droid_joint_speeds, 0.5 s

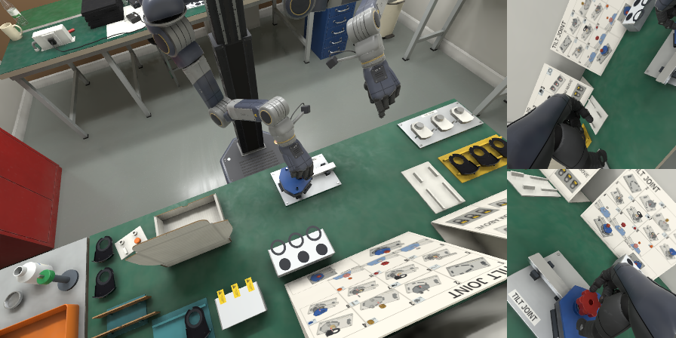R joints -33 29 3 88 -10 -82 11, 519 29 78, -1 -1 -100, 96 28 -1, 30, tips 15 16 124, 15 78 125, 6 44 74, -10 39 65, -21 39 58. L joints 73 88 -87 118 54 -72 32, 469 309 208, 7 34 -94, -98 20 0, 32, tips 15 -15 124, 15 -79 125, 6 -44 74, -10 -40 66, -21 -39 60. Torso joints 581. Base. Camera 869 -184 778, -51 9 -85, 34 93 -11

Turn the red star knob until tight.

[0.45, 0.35, 0.01, -0.54, 1.25, -0.38, -2.14, 0.69, 0.000, 0.000, 0.000, 0.000, 0.000, 0.000, 0.000, 0.000, 0.000, 0.000, 0.000, 0.000, 0.000, 0.000, 0.000, 0.00, 0.00, 0.00, 0.00, 0.00, 0.00, 0.00, 0.67, 0.000, 0.000, 0.000, 0.000, 0.000, 0.000, 0.000, 0.000, 0.000, 0.000, 0.000, 0.000, 0.000, 0.000, 0.000, 0.000, 0.000, 0.000, 0.000]
